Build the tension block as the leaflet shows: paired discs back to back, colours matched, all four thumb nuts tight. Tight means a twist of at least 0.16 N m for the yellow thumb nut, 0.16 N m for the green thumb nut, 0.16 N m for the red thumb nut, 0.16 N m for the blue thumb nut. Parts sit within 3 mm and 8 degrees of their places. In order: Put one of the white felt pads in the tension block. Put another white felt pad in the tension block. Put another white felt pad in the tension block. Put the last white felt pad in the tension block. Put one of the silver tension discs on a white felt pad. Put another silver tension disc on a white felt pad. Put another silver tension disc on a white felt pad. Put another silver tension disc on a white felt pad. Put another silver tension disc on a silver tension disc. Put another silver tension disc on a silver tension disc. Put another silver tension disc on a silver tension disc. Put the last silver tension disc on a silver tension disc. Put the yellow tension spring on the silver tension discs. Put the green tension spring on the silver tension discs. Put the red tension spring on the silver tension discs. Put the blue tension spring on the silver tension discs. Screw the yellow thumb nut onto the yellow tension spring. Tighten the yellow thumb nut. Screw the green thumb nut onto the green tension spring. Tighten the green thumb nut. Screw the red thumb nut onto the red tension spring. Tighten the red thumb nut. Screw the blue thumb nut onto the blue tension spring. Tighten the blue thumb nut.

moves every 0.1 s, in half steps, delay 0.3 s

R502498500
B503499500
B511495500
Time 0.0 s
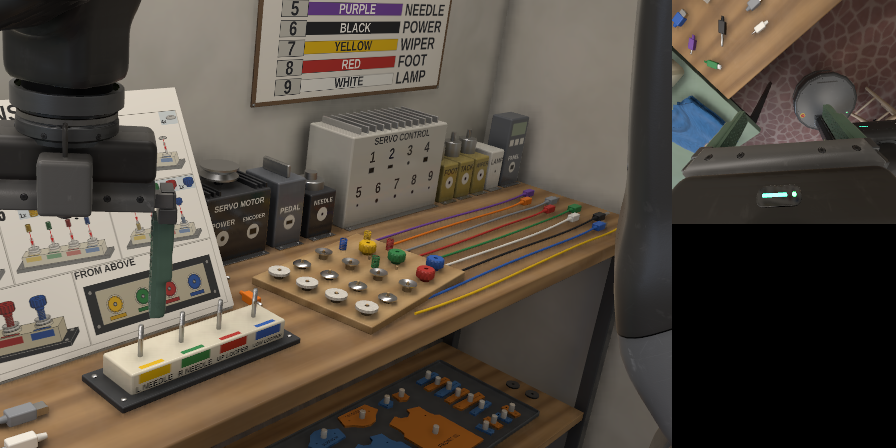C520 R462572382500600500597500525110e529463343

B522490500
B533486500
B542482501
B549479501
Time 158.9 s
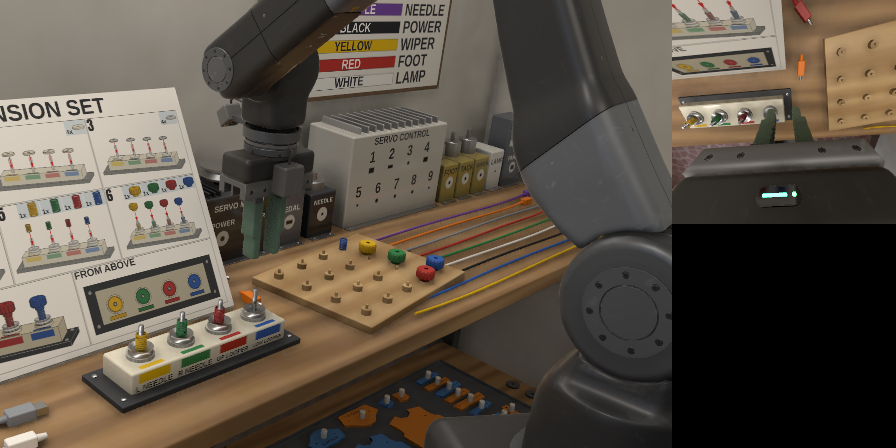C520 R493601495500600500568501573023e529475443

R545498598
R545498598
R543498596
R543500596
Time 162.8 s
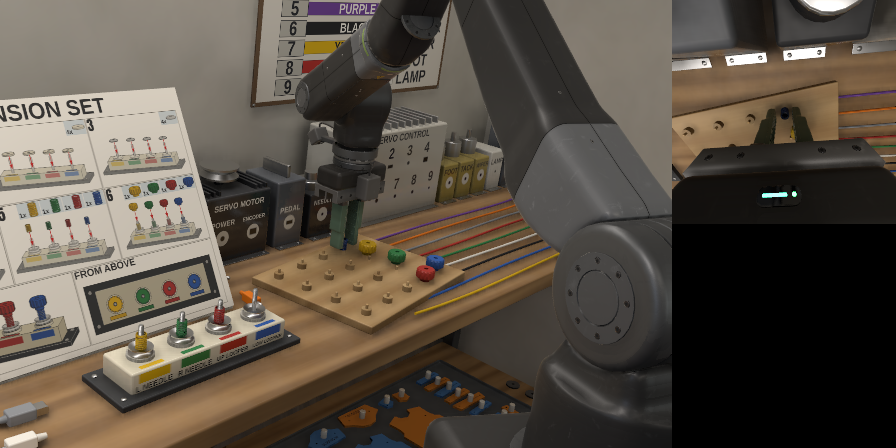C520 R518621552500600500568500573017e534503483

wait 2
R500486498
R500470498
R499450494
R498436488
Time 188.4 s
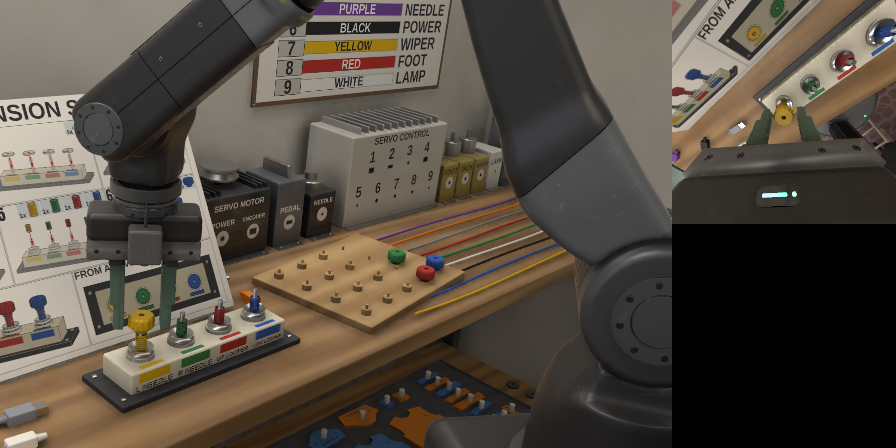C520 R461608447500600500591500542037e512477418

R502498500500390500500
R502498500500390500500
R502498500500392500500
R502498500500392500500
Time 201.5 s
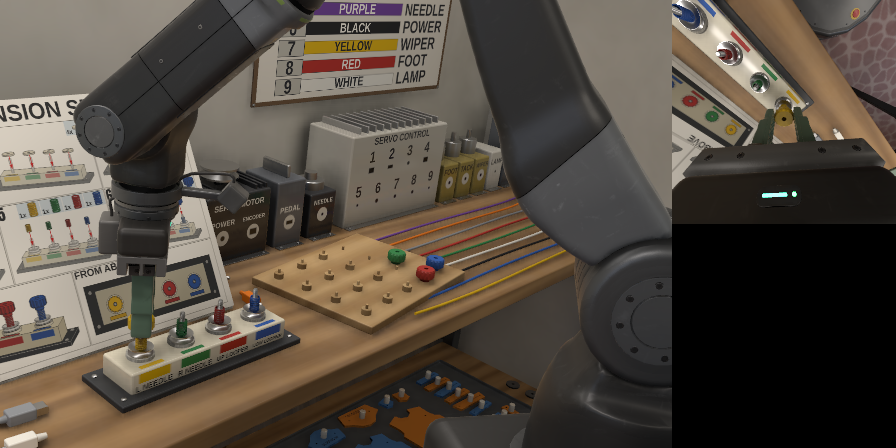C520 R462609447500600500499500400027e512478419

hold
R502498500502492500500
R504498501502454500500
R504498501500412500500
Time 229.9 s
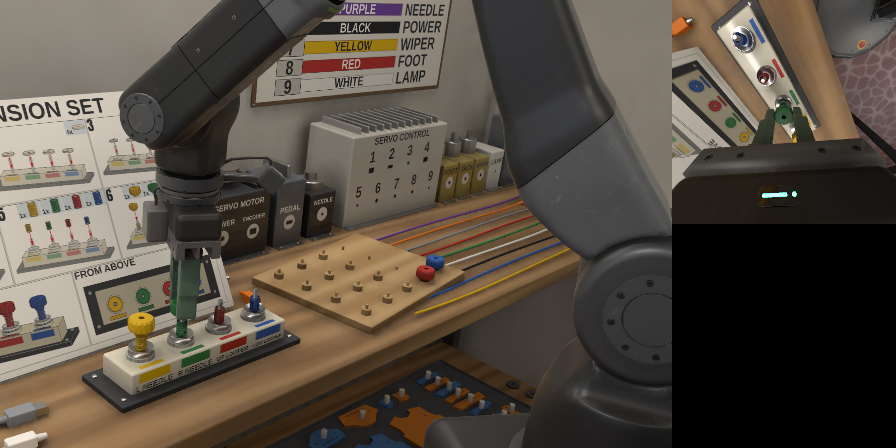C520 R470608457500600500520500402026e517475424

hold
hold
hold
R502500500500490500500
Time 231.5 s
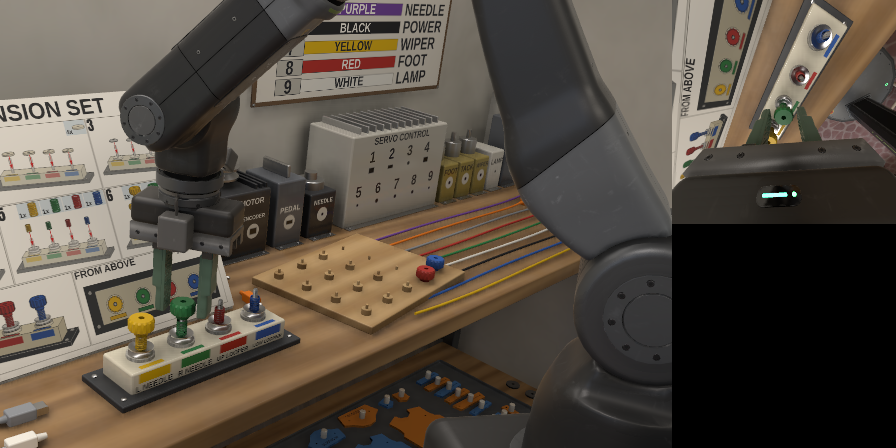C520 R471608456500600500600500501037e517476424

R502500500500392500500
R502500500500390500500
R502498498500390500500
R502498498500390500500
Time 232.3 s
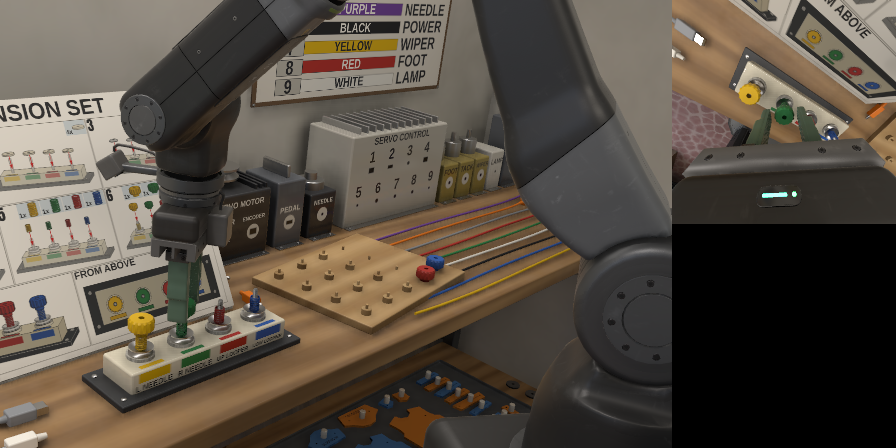C520 R471608457500600500488500599037e517476424

R502498498500390500500
R502498500500390500500
R502498500500390500500
R502500500500390500500
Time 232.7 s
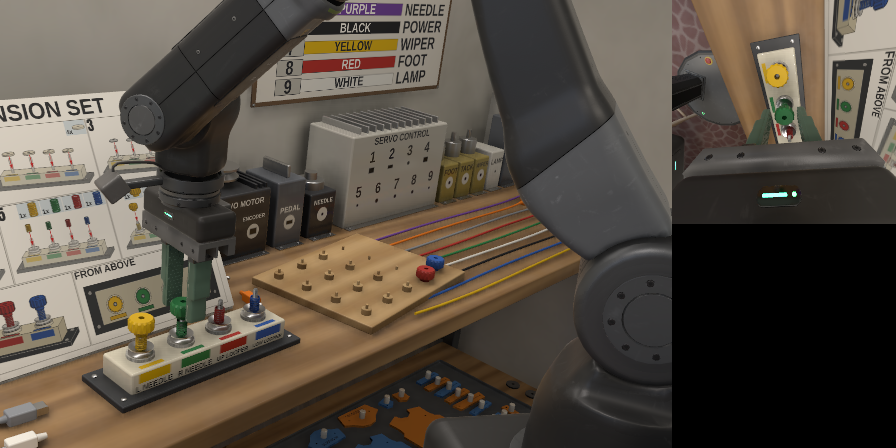C520 R471608456500600500413500549037e517476424

R502498500500392502500
R502498500500392502500
R502498498500390500500
R500500498500398500500
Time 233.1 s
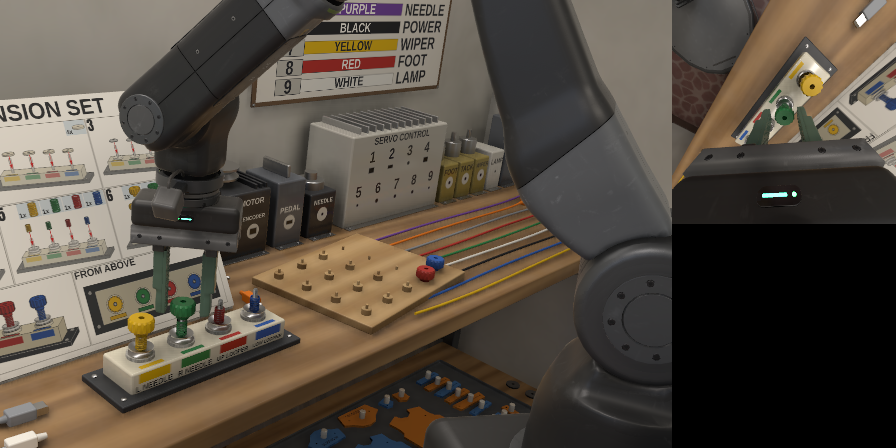C520 R471608457500600500403500478037e517476424

R500500500500438500500
R502498500500478500500
hold
R502498498500500500476
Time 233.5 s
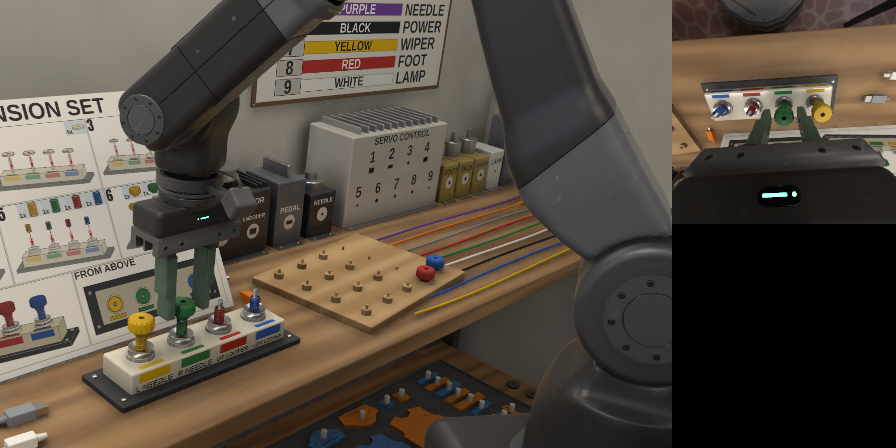C520 R471608457500600500445500417037e516476424

hold
R502500500
hold
hold
hold
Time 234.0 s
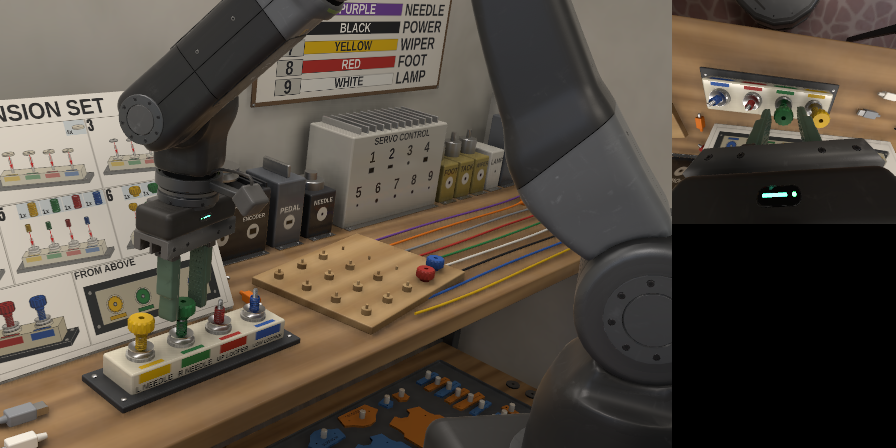C520 R471608457501600500449500414037e516476424

hold
hold
R502498500500548502500
R502498500500594502500
R502498500500608500500
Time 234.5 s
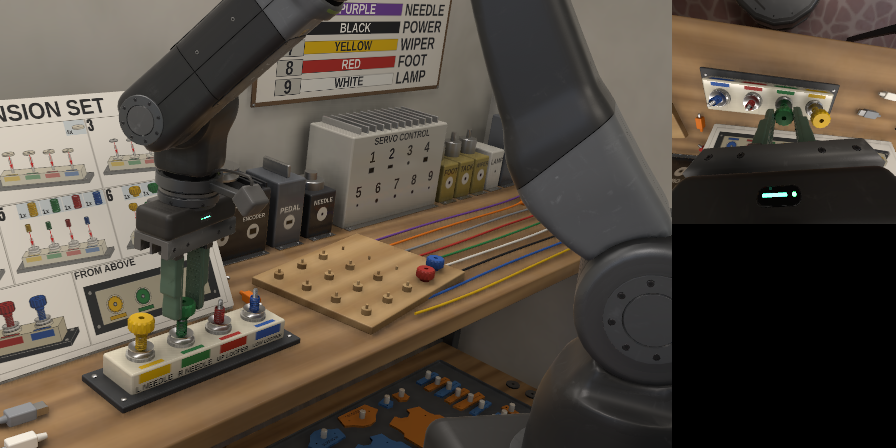C520 R471608457501600500449500414026e516476424

R502498500500608500500
R502498500500610500500
R502498500500610500500
R502498500500610500500
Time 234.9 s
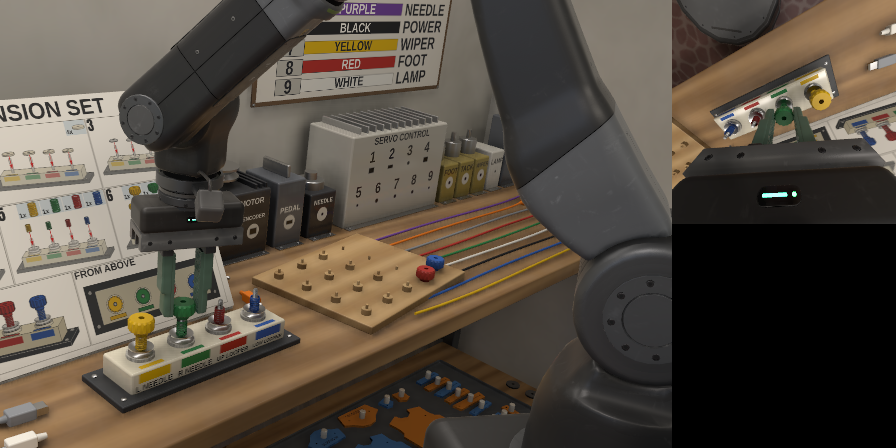C520 R471608457500600500404500474026e516476424

R504498501500610500500
R504498501500608500500
R504498501500608498500
R504498499500610498500
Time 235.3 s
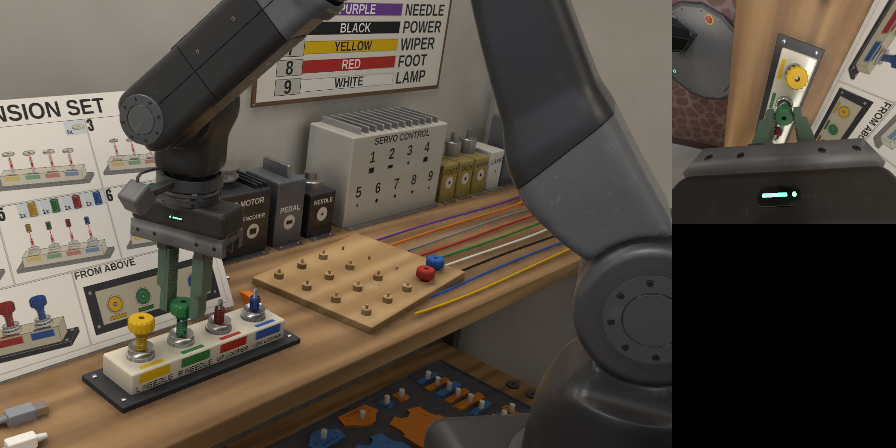C520 R471608457500600500416500555026e517476424

R504498499500610500500
R504498499500610500500
R504498499500610498500
R504498499500610498500
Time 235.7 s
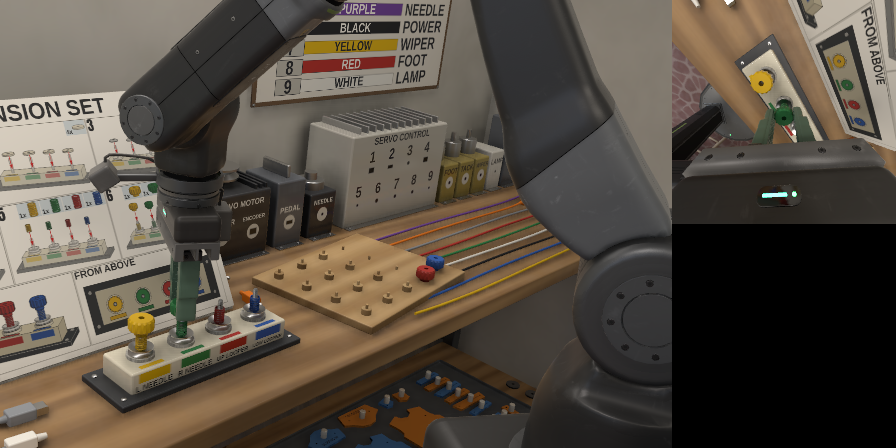C520 R470608457500600500484500599026e517476424

R504498499500610500500
R504498499500608500500
R504498499500608500500
R504498499500610500500
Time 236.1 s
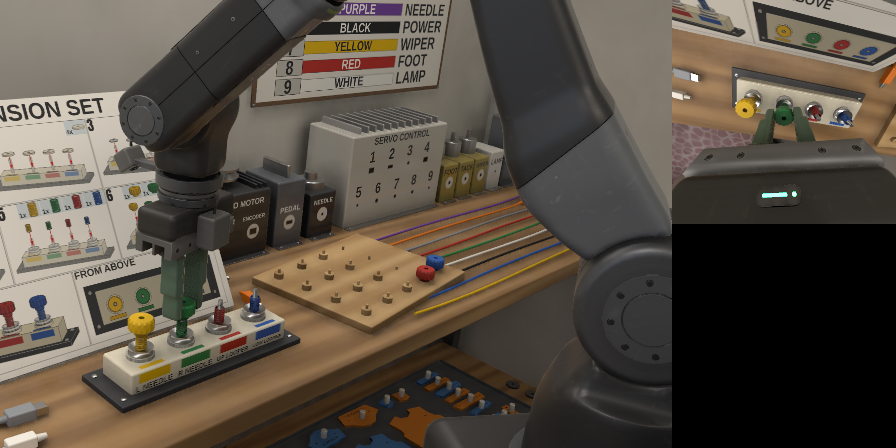C520 R470608457500600500571500571026e517476424

R504498499500610500500
R504498499500610500500
R502498498500610500500
R502500498500610500500
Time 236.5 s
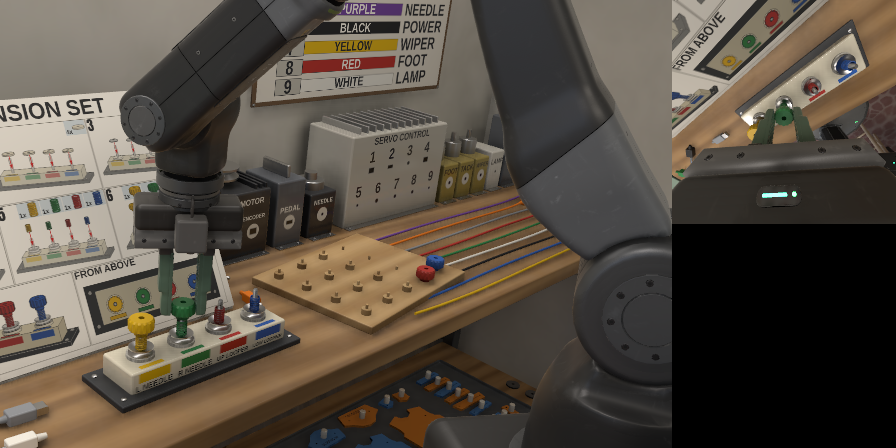C520 R471608457500600500600500506026e517476424

R502500498500610500500
R502500498498610500500
R502500498498608500500
R502500498500608500500
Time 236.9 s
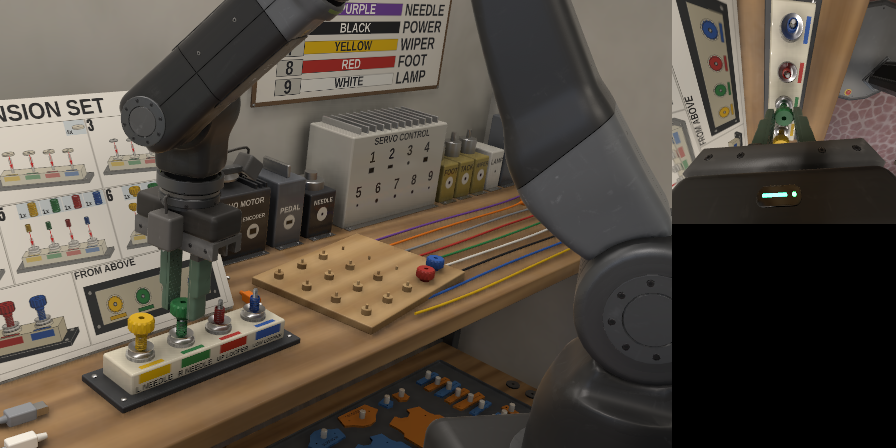C520 R471608457500600500571500429026e516476424

R502500498500602500500
R502500498500564500500
R502500498500522500511
hold
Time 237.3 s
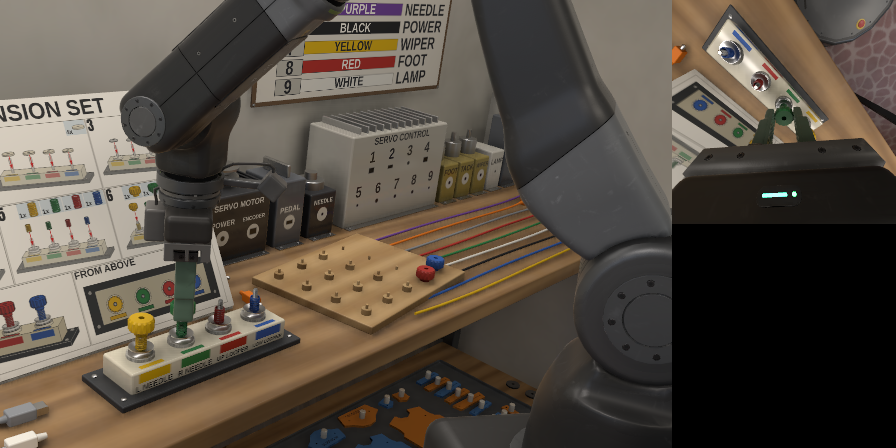C520 R471608457500600500498500400026e516476424

hold
hold
R502498500500492500500
R502498500500454500500
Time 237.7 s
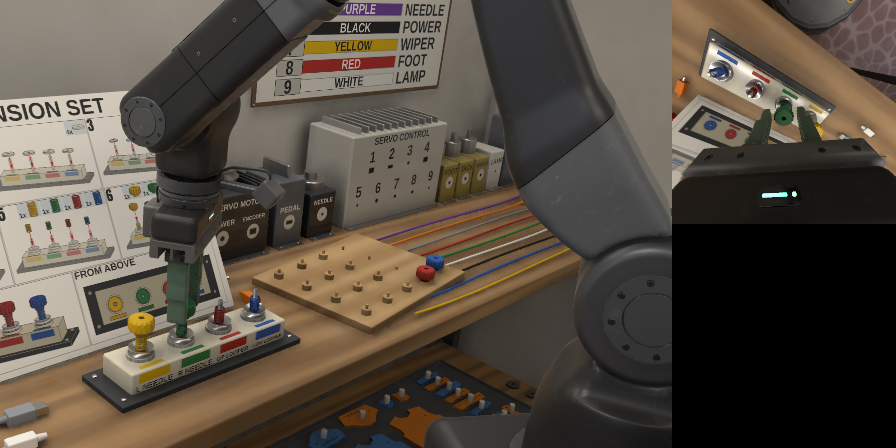C520 R471609457500600500488500401037e516476424

R502498500500412500500
R502498500500394500500
R502498500500392500500
R502498500500390500500
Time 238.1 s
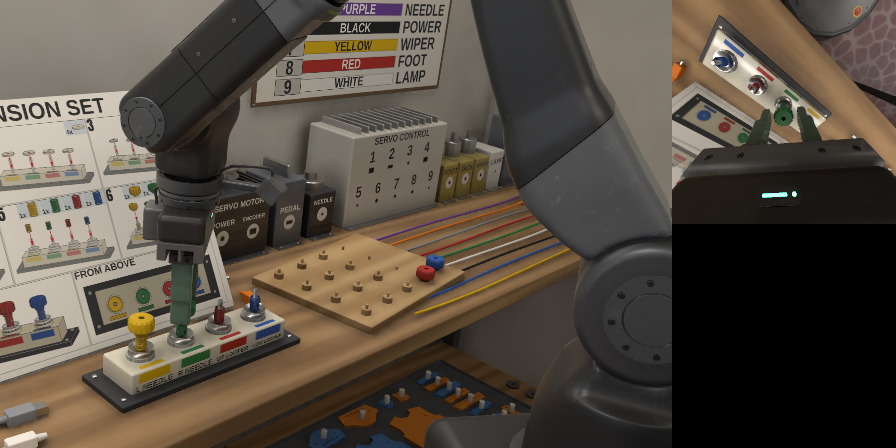C520 R471608457500600500533500405037e516476424

R502498498500390500500
R502498498498390500500
R502500500498390500500
R502500500500392500500
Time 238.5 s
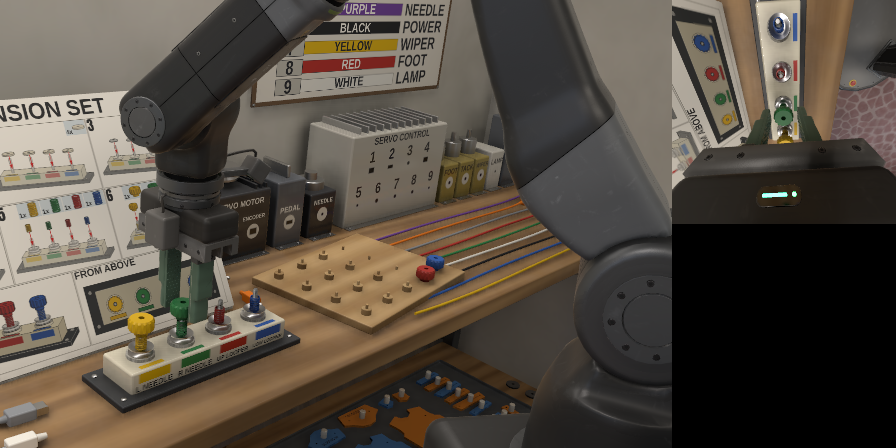C520 R471608457500600500587500451037e516476424

R500498500500392500500
R500498498500390500500
R502500500500390500500
R502498500500390500500
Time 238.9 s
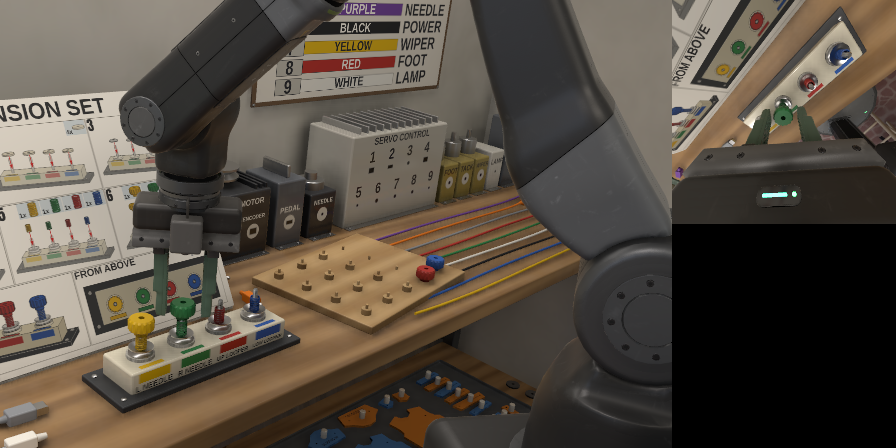C520 R471608457500600500595500532037e516476424

R502498500500390500500
R502498498500392500500
R502500498500392500500
R502500500500390500500
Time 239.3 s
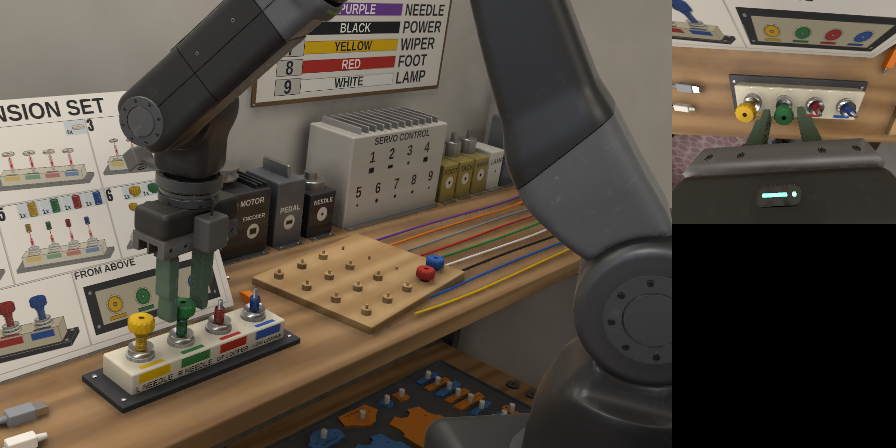C520 R471608457500600500539500592037e516476424

R502498500500390500500
R502498500500390500500
R502498500500390500500
R502500500500392500500
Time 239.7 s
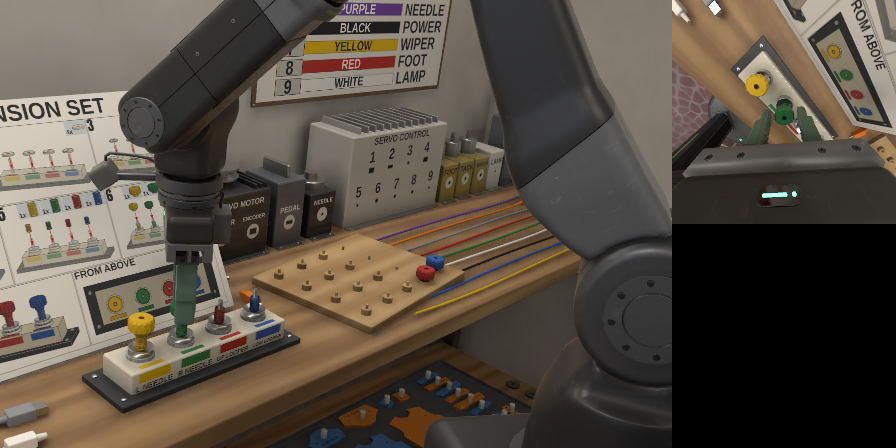C520 R471608457500600500449500586037e516476424

R502498498498392500500
R502498498498390500500
R502498500500390502500
R502500500500390502500
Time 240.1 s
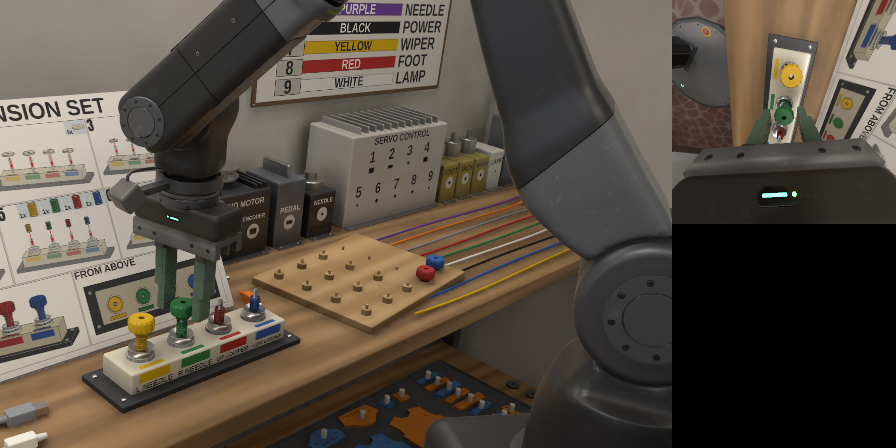C520 R471608457501600500404501530037e516476424

R502500500500390500500
R502498500500390500500
R502498498500398500500
R502498498500438502500
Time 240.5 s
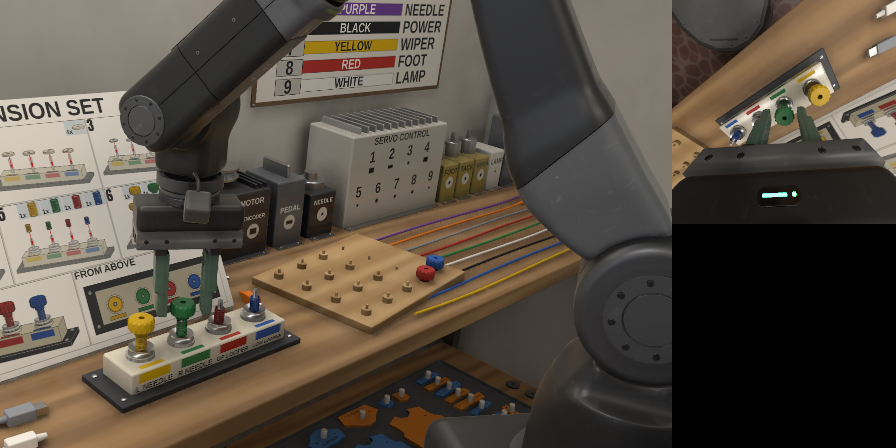C520 R471608457500600500414500448037e516476424

R502500498500480502500
R502498500
R502498500500500500476
hold
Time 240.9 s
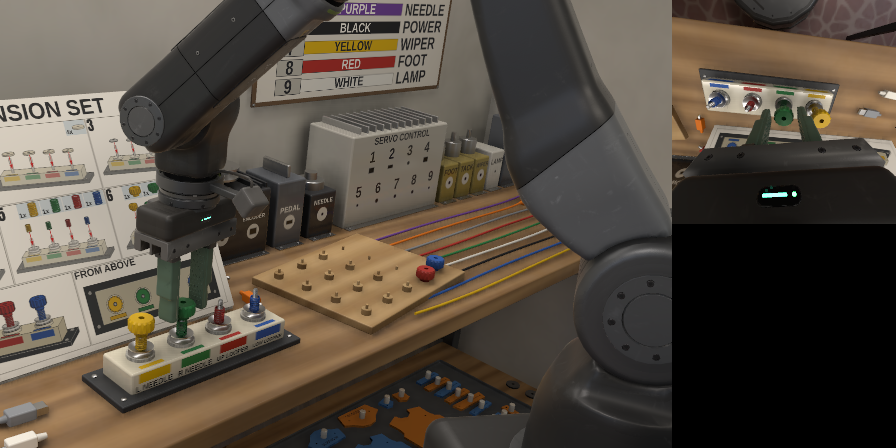C520 R471608457500600500449500414037e516476424

hold
hold
hold
hold
R502500500500544500500
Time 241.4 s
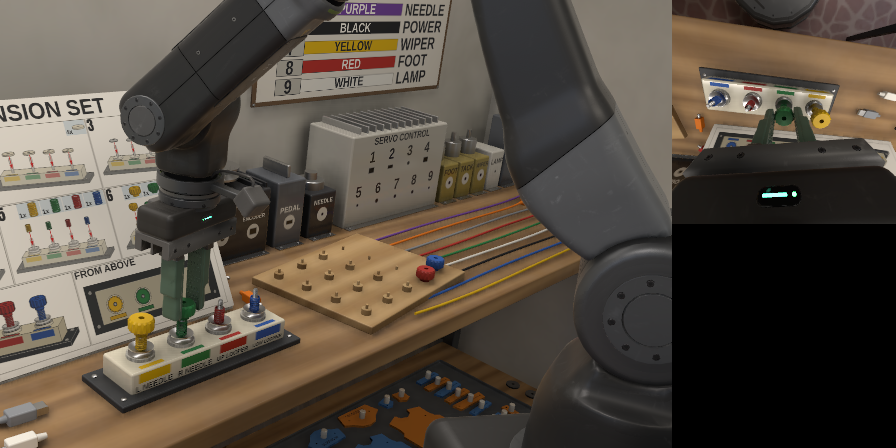C520 R471608457500600500449500414027e516476424

R502500500500588500500
R502500500500600500500
R502500500500602500500
R502500500500602500500
R502500500500602500500
